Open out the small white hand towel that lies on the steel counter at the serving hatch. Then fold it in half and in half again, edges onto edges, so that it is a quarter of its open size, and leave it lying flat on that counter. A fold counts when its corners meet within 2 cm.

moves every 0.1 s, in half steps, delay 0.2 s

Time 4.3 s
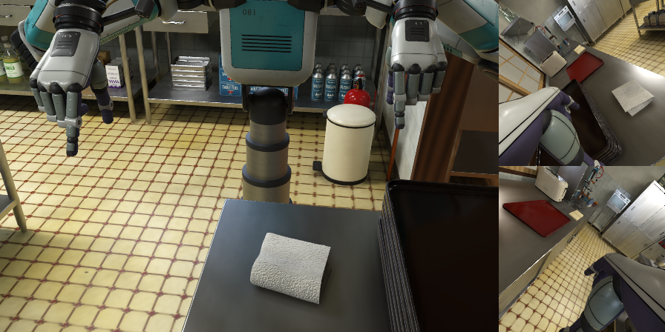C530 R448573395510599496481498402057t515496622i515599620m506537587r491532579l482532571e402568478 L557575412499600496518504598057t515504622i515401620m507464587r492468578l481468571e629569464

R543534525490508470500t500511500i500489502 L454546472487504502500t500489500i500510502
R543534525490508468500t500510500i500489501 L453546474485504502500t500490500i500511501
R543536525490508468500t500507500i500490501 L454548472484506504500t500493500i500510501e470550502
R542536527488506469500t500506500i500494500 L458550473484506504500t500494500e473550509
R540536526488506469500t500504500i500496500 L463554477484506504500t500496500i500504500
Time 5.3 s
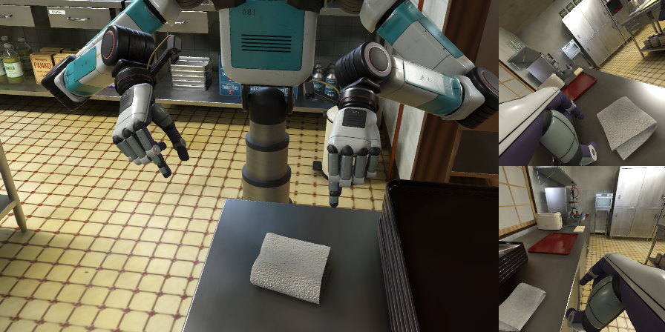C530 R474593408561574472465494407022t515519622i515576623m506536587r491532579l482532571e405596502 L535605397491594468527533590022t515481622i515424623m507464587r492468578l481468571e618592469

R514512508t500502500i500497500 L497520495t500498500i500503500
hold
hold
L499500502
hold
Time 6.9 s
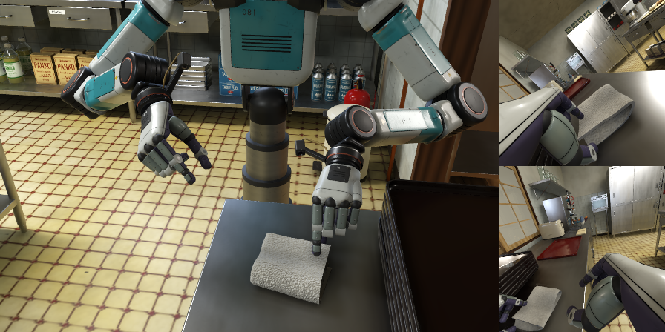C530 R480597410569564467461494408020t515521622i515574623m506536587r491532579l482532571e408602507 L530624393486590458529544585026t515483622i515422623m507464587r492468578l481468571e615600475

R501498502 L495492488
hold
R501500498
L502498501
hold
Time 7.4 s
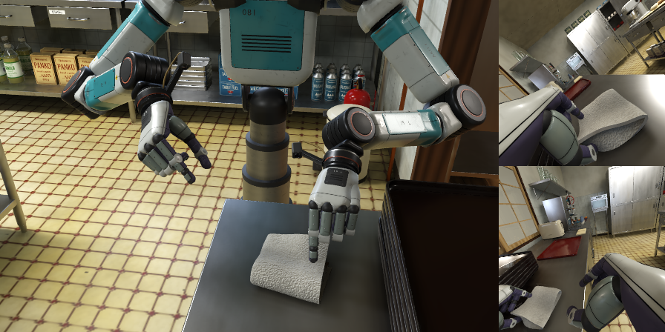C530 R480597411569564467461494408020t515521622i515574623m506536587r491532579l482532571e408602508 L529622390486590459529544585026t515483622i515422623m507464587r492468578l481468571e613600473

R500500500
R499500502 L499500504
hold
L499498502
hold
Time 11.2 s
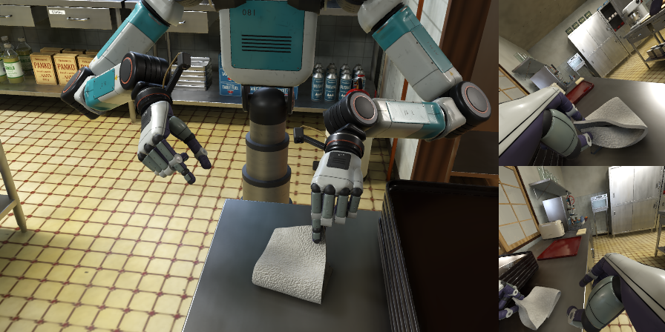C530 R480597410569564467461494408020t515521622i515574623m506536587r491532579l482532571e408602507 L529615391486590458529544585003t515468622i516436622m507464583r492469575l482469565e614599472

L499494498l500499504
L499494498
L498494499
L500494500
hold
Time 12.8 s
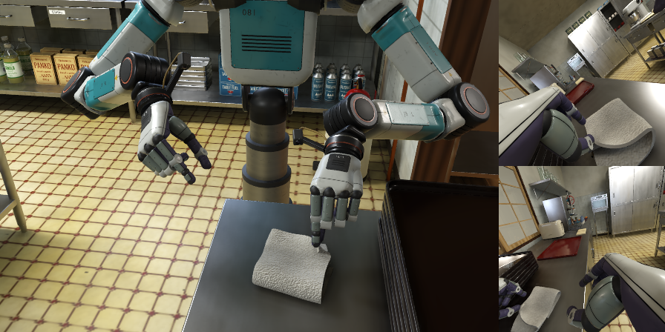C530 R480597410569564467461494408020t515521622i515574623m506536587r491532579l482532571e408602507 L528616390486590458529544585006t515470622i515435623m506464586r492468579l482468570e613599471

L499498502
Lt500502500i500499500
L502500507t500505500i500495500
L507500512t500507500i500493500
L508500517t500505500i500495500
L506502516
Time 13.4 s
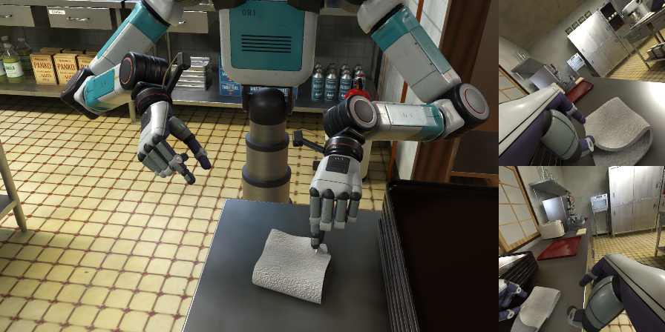C530 R480597410569564467462494408020t515521622i515574623m506536587r491532579l482532571e408602507 L530617391486590458528544585014t515475622i515430623m507464586r492468579l482468570e614599472

R500500500 L505506512e512494508
R500500500 L503506511
L502502509
L501502504
hold
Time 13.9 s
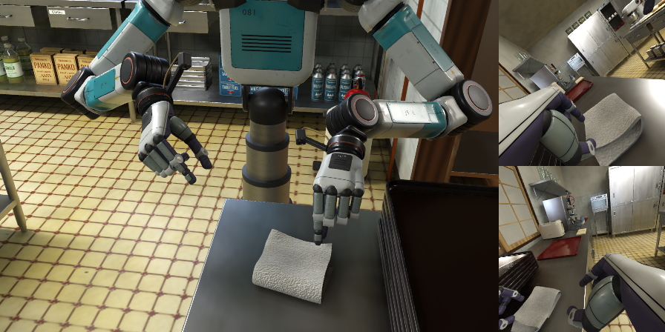C530 R480597410569564467461494408020t515521622i515574623m506536587r491532579l482532571e408602507 L530618394486590458529544585016t515477622i515428623m507464586r492468579l482468570e616598475

hold
L502498501
hold
L505502504498500501500
L511508512493500502500
L513512514491500504500
L509516511488500505500
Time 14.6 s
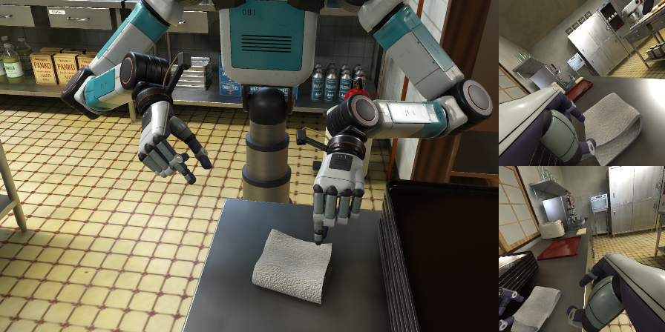C530 R480597410569564467461494408020t515521622i515574623m506536587r491532579l482532571e408602507 L532619395486589456528546584016t515477622i515428623m507464586r492468579l482468570e618599477

L503516503491500504500
L500512494493500502500
L496506486
L494502484
L495498482
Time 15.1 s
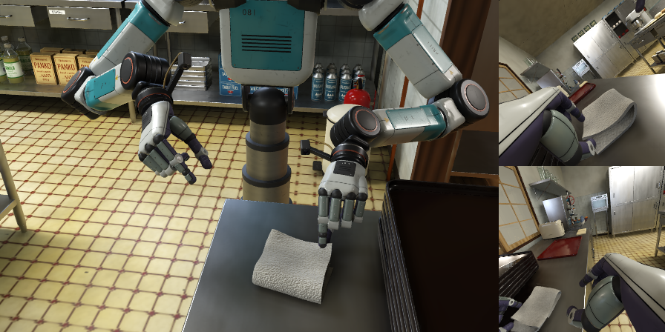C530 R480597410569564467461494408020t515521622i515574623m506536587r491532579l482532571e408602507 L532622394483585450527553581016t515477622i515428623m507464586r492468579l482468570e618601482

R499498502 L494496484
L494498486
L498498491
hold
hold
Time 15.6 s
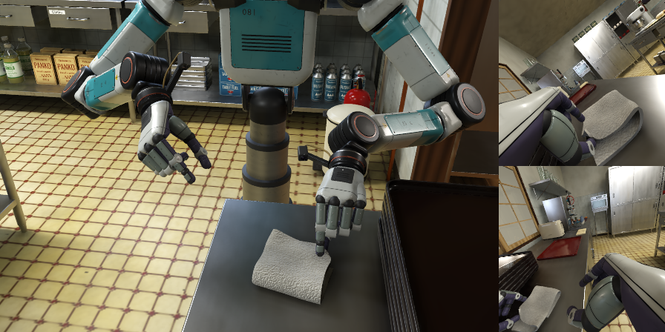C530 R480597410569564467461494408020t515521622i515574623m506536587r491532579l482532571e408602507 L531622391483585450527553581016t515477622i515428623m507464586r492468579l482468570e615602479

hold
L499500502t500496500i500501500
L501502504t500492500i500505500
L500502506t500489500i500508500
L501500504t500495500i501510499
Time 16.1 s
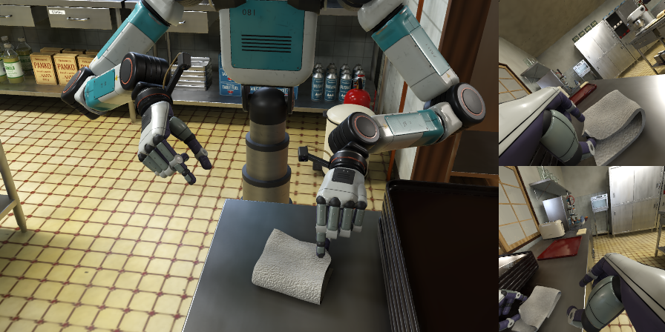C530 R480597410569564467461494408020t515521622i515574623m506536587r491532579l482532571e408602507 L531622391483585450527553581014t515475622i515429623m507464586r492468579l482468570e616602479

L501500502t500496500i500504500
L501500502t500497500i500504500
L501500504t501485494i502514496m500501498r500501498l500500499
L501500504t503472486i505529489m500502496r500501496l501501496
L501500502t504470484i506531486m500502496
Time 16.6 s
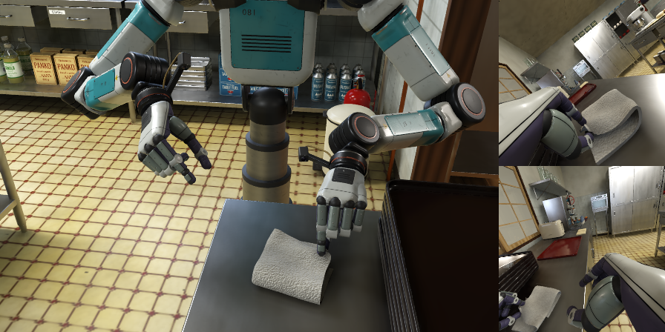C530 R480597410569564467461494408020t515521622i515574623m506536587r491532579l482532571e408602507 L531622392483585450527553581000t515466622i516439622m507464586r492468578l482468570e616602480

L501502502t503478490i504521491m500502496r500501496l502501496
L501502504t502484494i503515494m500502496r500501496l502500496
Lt501488496i502511496m500502496r500501496l501500496
L501500502t500492498i500509498m500501496r500501496l501501496
Lt499495499i498506498m500501496r500501496l500501496
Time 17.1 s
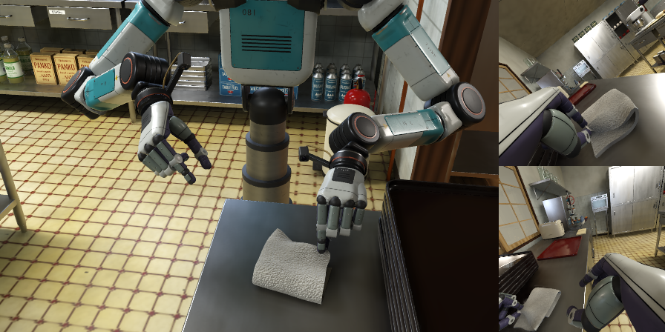C530 R480597410569564467461494408020t515521622i515574623m506536587r491532579l482532571e408602508 L532623392483585450527553580000t517460620i519443621m506466580r492470573l484469563e616602481

Lt500497500i500505499m500501496r500501496l500500497
Li501504499m500501496r500500496l500499500
Lt500497499i500503499m500500499r500500499l500499503
Lt500497499i500502499m500499502r499499501l500500505
Lt501496499i503504499m500499503r499499502
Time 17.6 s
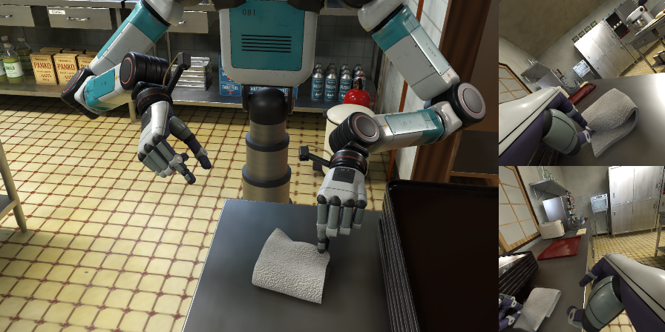C530 R480597410569564467461494408020t515521622i515574623m506536587r491532579l482532571e408602507 L532623392483585450527553581000t515461622i517443621m506467576r492471568l483469560e617602481

L500500500i503505499l500500503
L498500499
Li502505499
hold
hold
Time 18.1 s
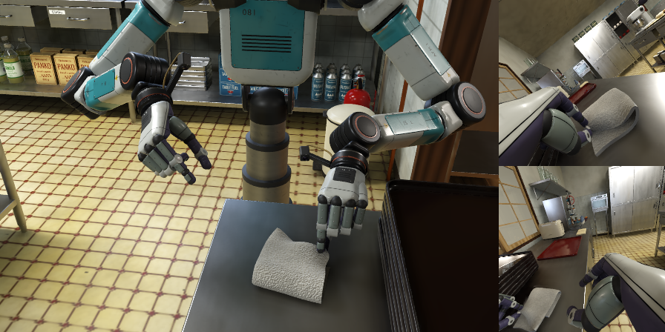C530 R480597410569564467461494408020t515521622i515574623m506536587r491532579l482532571e408602507 L532623393483585450527553580000t516461622i519443621m506466578r491470571l483469563e617602481

hold
L502500501
hold
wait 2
L495484495514500496500
L491470489527500491500
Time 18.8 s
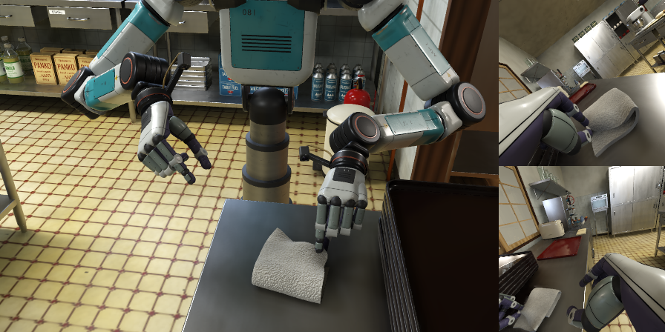C530 R480597410569564467461494408020t515521622i515574623m506536587r491532579l482532571e408602507 L532623392483585450527553581000t516461622i521444621m506466579r491470571l483469563e617602481

L487464488532500488500
L488462490532500488500e479466429
L489454495529494492500i500504499e471472435
L488446499524484494500e460482443
L488440505520476495500e453486445
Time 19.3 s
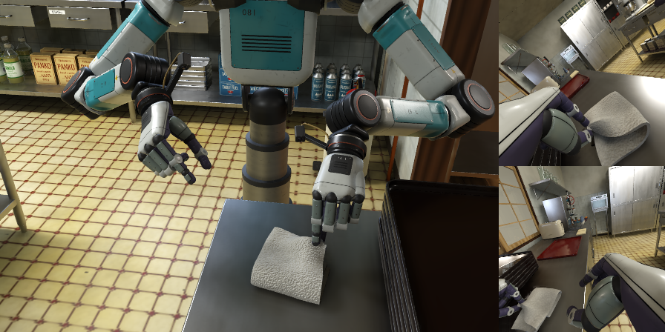C530 R480597410569564467461494408020t515521622i515574623m506536587r491532579l482532571e408602507 L530615391491596473529529591000t516461622i521444621m506466579r491470571l483469563e612594463

L491436510518472497500
R501498502 L492434512517472499500
L491434508517470499500
L492436506518470497500
L494436507515470498500e453454447
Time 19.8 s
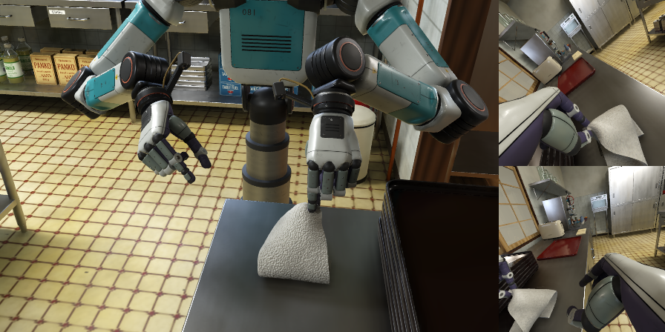C530 R480597411569564467461494408020t515521622i515574623m506536587r491532579l482532571e408602508 L527596393498600492504508600000t516461622i521445621m506466579r491470571l483469563e597590449

L494440507511468499500e487414444
L496446505506468500500e515374446
L501450504502468499500e523360457
L500452506500466500500e511364468
L501452504500466500500e502374478
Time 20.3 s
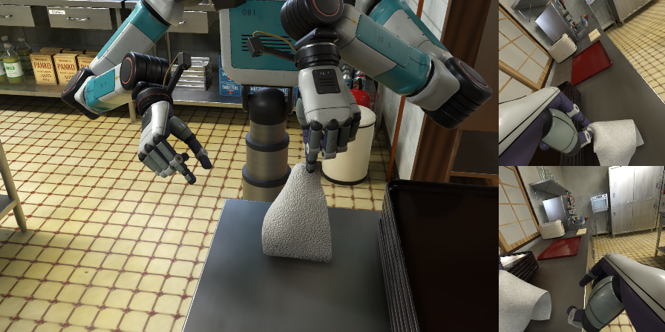C530 R480597410569564467461494408020t515521622i515574623m506536587r491532579l482532571e408602507 L525582395500600500477500597000t515461622i521445621m506466579r491470571l483469563e594564435

L501450502502466501500e489382487
L501450502502466501500e485392494
L501452504499466502500e482402499
Re501504498 L499460504500466500500e477416502
L499466502500466500500e472424504
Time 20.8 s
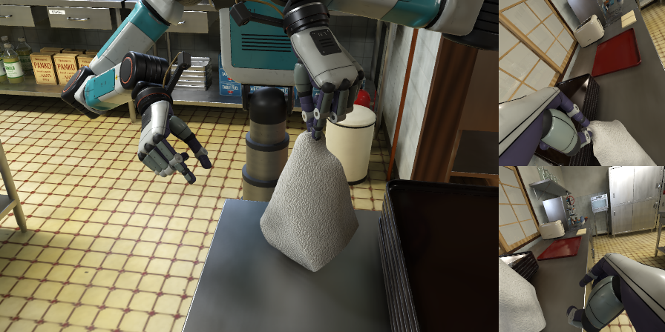C530 R480597411569564467461494408020t515521622i515574623m506536587r491532579l482532571e408602508 L526569396500600500447500585000t514461622i521445621m506466579r491470571l483469563e592532432

R500498500 L499480502500466500500e474440505
L501492502500466500500e476458504
L500498500500466500500e470466502
L500498500500466500500e472468502
L499498502500468500500e472472502
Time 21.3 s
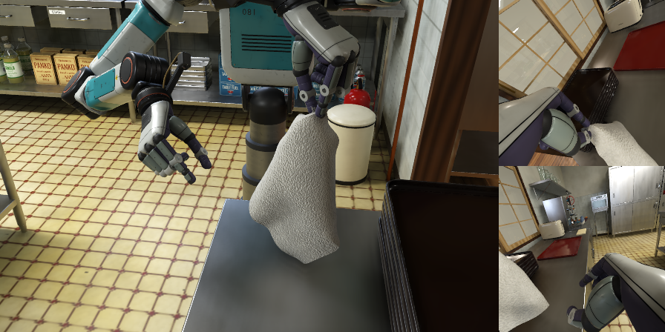C530 R480597410569564467461494408020t515521622i515574623m506536587r491532579l482532571e408602507 L526564396500600500420500559000t514461622i521445621m506466579r491470571l483469563e585517433

L499498502500470500500e474474503
L500500500500480500500
hold
L500500500
L498500499
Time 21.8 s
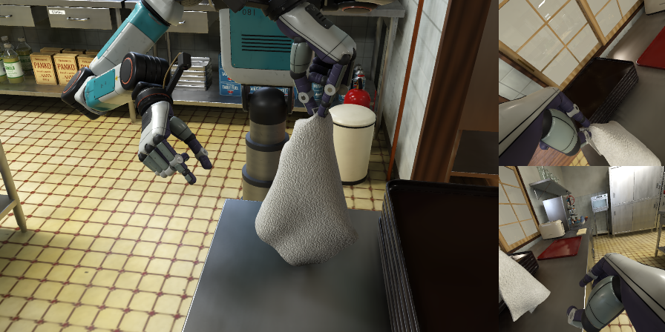C530 R480597411569564467462494408020t515521622i515574623m506536587r491532579l482532571e408602507 L526563397500600500409500540000t514461622i521445621m506466579r491470571l483469563e580512433

hold
hold
hold
hold
hold
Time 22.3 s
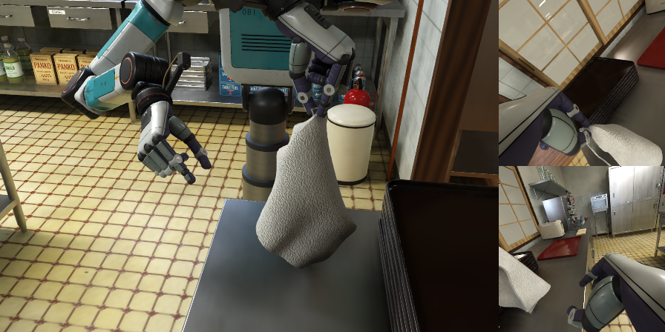C530 R480597410569564467461494408020t515521622i515574623m506536587r491532579l482532571e408602508 L526564396500600500409500541000t514461622i521445621m506466579r491470571l483469563e579512433

hold
hold
hold
hold
hold
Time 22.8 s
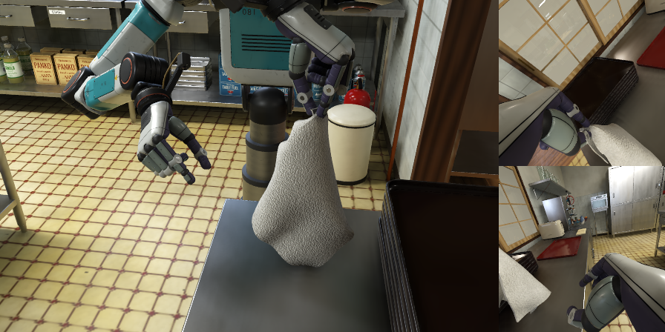C530 R480597410569564467461494408020t515521622i515574623m506536587r491532579l482532571e408602508 L526564396500600500409500541000t514461622i521445621m506466579r491470571l483469563e579512433

hold
hold
hold
hold
L501498502
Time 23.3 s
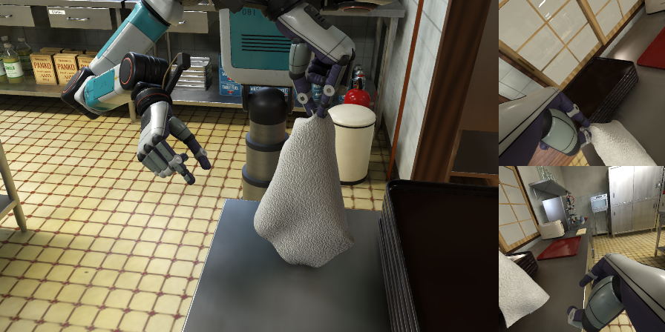C530 R480597410569564467461494408020t515521622i515574623m506536587r491532579l482532571e408602508 L525564396500600500409500541000t514461622i521445621m506466579r491470571l483469563e579512433

R502500501500500500500
R502500501 L502500499
R502498501 L502498501
hold
hold
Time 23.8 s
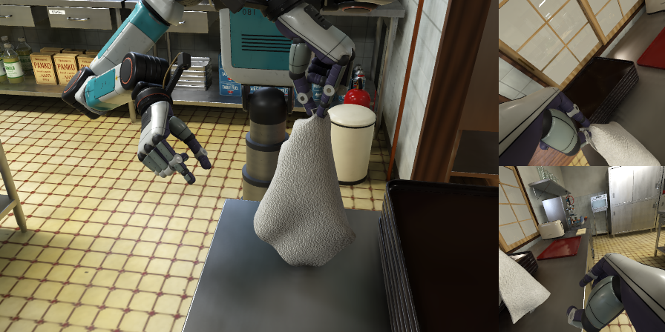C530 R480597411569564467461494408020t515521622i515574623m506536587r491532579l482532571e408602508 L526564396500600500409500541000t514461622i521445621m506466579r491470571l483469563e580512433

hold
hold
hold
R498500501
hold
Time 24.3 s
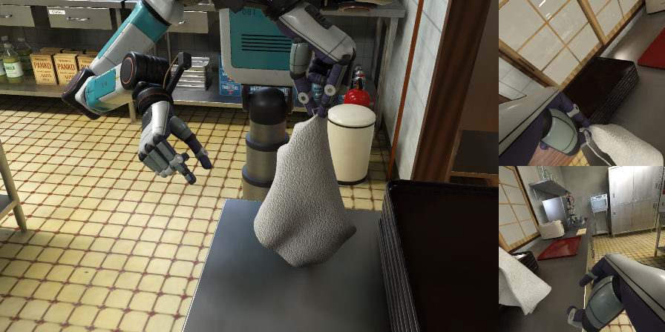C530 R480597410569564467461494408020t515521622i515574623m506536587r491532579l482532571e408602507 L526564396500600500409500541000t514461622i521445621m506466579r491470571l483469563e580512433

hold
hold
hold
hold
hold
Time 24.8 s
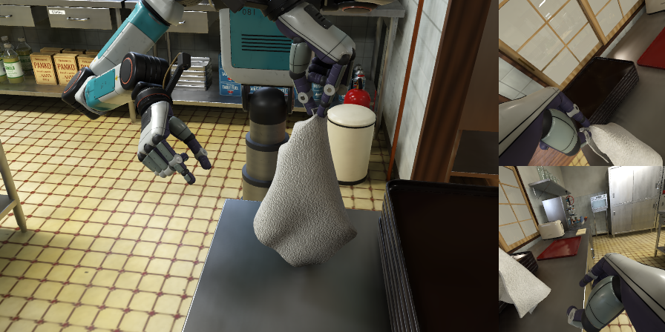C530 R480597410569564467461494408020t515521622i515574623m506536587r491532579l482532571e408602508 L526564396500600500409500541000t514461622i521445621m506466579r491470571l483469563e580512433

hold
hold
R500500500 L498500499
R499498502
R499498502
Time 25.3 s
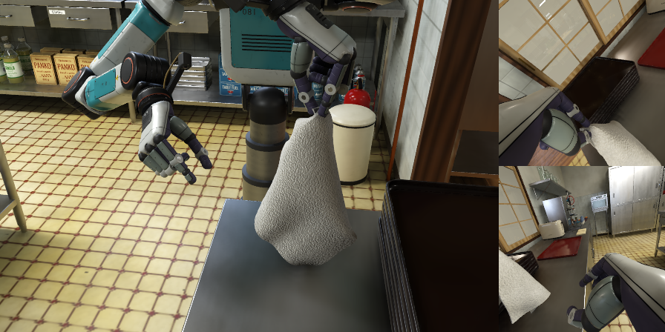C530 R480597410569564467461494408020t515521622i515574623m506536587r491532579l482532571e408602508 L526564397500600500409500541000t514461622i521445621m506466579r491470571l483469563e580512433

hold
hold
hold
hold
hold
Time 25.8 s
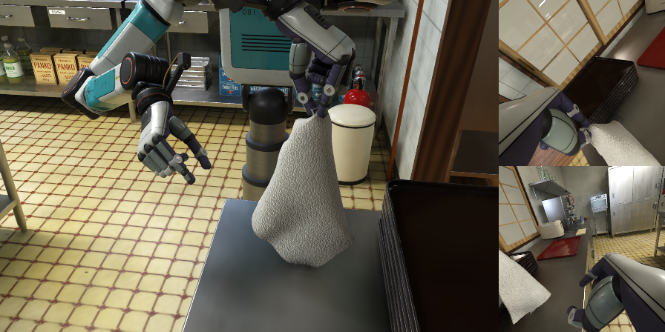C530 R480597410569564467461494408020t515521622i515574623m506536587r491532579l482532571e408602508 L526564396500600500409500541000t514461622i521445621m506466579r491470571l483469563e580512433

hold
hold
hold
hold
hold
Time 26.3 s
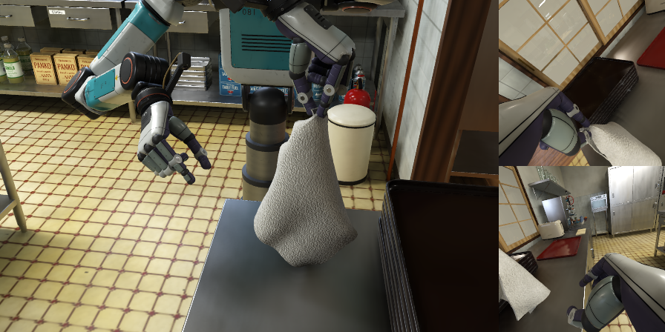C530 R480597410569564467461494408020t515521622i515574623m506536587r491532579l482532571e408602508 L526564396500600500409500541000t514461622i521445621m506466579r491470571l483469563e580512433

hold
R501498502 L501498502
hold
R502500499 L502500499
hold
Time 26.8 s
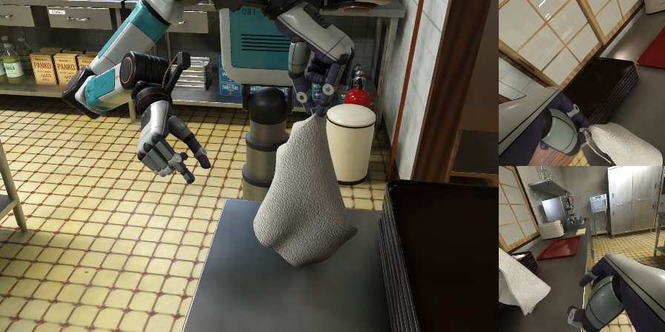C530 R480597411569564467461494408020t515521622i515574623m506536587r491532579l482532571e408602508 L525564397500600500409500541000t514461622i521445621m506466579r491470571l483469563e579512433

hold
hold
hold
hold
hold
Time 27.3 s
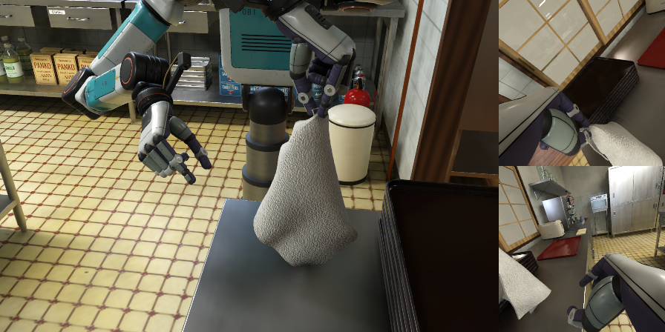C530 R480597410569564467461494408020t515521622i515574623m506536587r491532579l482532571e408602508 L526564396500600500409500541000t514461622i521445621m506466579r491470571l483469563e580512433

hold
hold
R499498502
hold
hold
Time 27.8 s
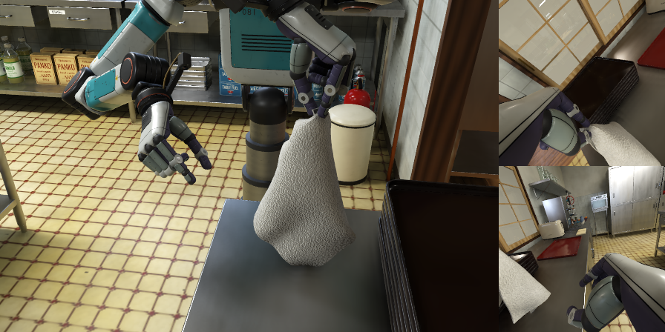C530 R480597410569564467461494408020t515521622i515574623m506536587r491532579l482532571e408602508 L526564396500600500409500541000t514461622i521445621m506466579r491470571l483469563e580512433

hold
hold
hold
R500500500 L500500500
R498500499 L498500499
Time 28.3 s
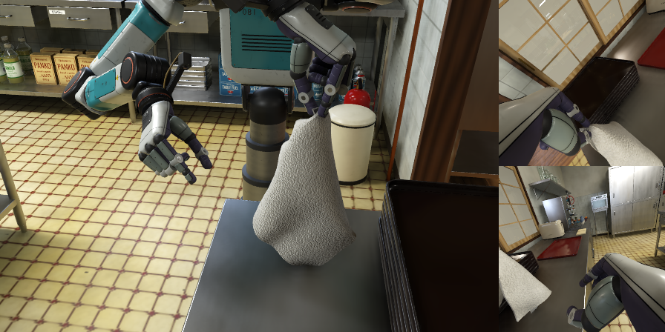C530 R480597411569564467461494408020t515521622i515574623m506536587r491532579l482532571e408602507 L526564397500600500409500541000t514461622i521445621m506466579r491470571l483469563e580512433

hold
L500498500
hold
hold
hold
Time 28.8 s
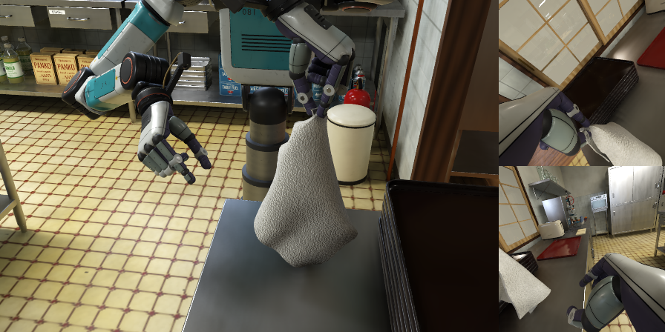C530 R480597410569564467461494408020t515521622i515574623m506536587r491532579l482532571e408602508 L526564396500600500409500541000t514461622i521445621m506466579r491470571l483469563e580512433

hold
hold
hold
hold
hold
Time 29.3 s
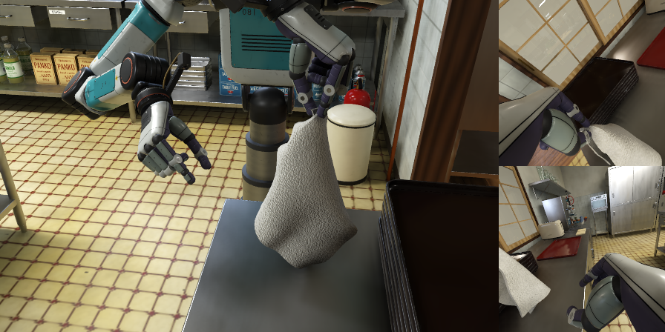C530 R480597410569564467461494408020t515521622i515574623m506536587r491532579l482532571e408602508 L526564396500600500409500541000t514461622i521445621m506466579r491470571l483469563e580512433

hold
hold
R501498502
hold
hold
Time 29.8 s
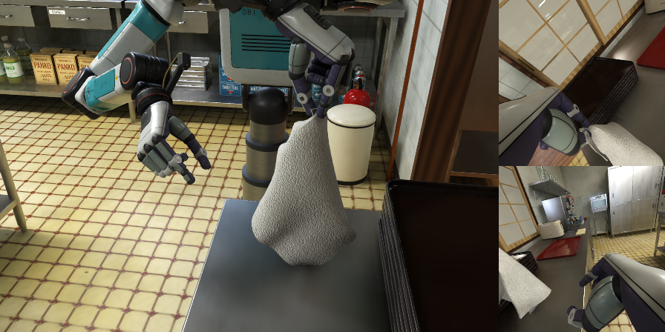C530 R480597411569564466461494408020t515521622i515574623m506536587r491532579l482532571e408602508 L525564397500600500409500541000t514461622i521445621m506466579r491470571l483469563e579512433

hold
hold
hold
hold
hold
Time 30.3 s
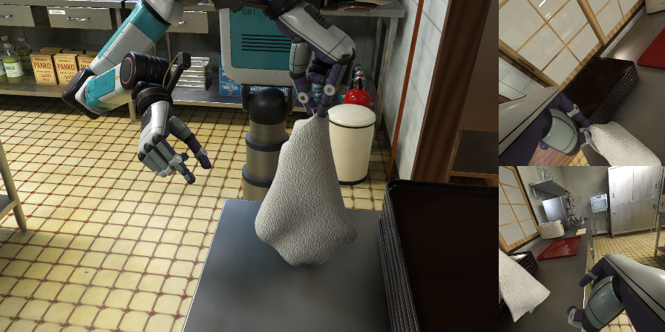C530 R480597410569564467461494408020t515521622i515574623m506536587r491532579l482532571e408602508 L526564396500600500409500541000t514461622i521445621m506466579r491470571l483469563e580512433

hold
hold
hold
hold
hold
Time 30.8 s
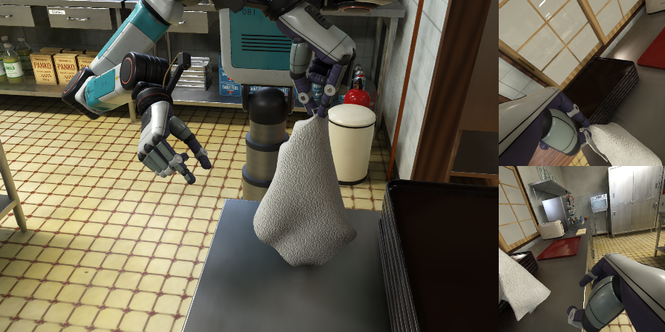C530 R480597410569564467461494408020t515521622i515574623m506536587r491532579l482532571e408602508 L526564396500600500409500541000t514461622i521445621m506466579r491470571l483469563e580512433

hold
hold
L499498502
hold
L498500499
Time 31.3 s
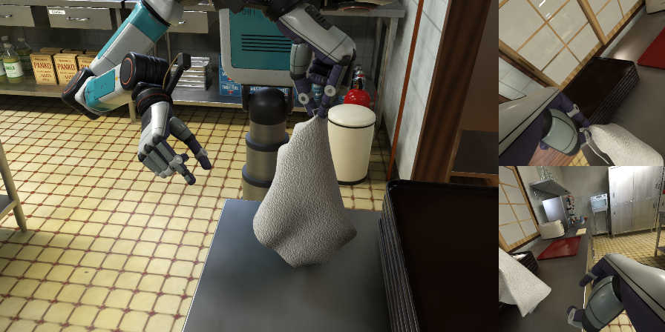C530 R480597411569564467461494408020t515521622i515574623m506536587r491532579l482532571e408602508 L526564397500600500409500541000t514461622i521445621m506466579r491470571l483469563e580512433

hold
hold
hold
hold
hold
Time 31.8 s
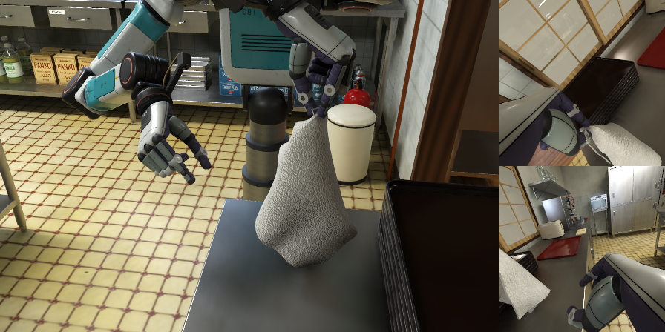C530 R480597410569564467461494408020t515521622i515574623m506536587r491532579l482532571e408602508 L526564396500600500409500541000t514461622i521445621m506466579r491470571l483469563e580512433

hold
hold
hold
hold
hold
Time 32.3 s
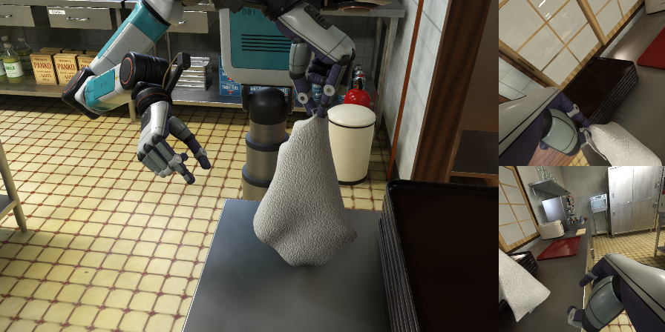C530 R480597410569564467461494408020t515521622i515574623m506536587r491532579l482532571e408602508 L526564396500600500409500541000t514461622i521445621m506466579r491470571l483469563e580512433

hold
hold
hold
R503498503
L501498502
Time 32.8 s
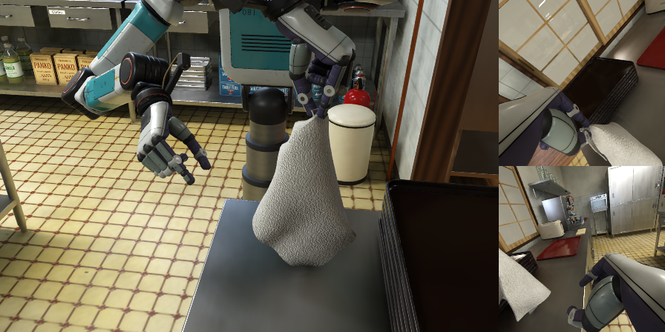C530 R480597411569564466461494408020t515521622i515574623m506536587r491532579l482532571e408602508 L525564396500600500409500541000t514461622i521445621m506466579r491470571l483469563e579512433

L502500499
hold
hold
hold
hold
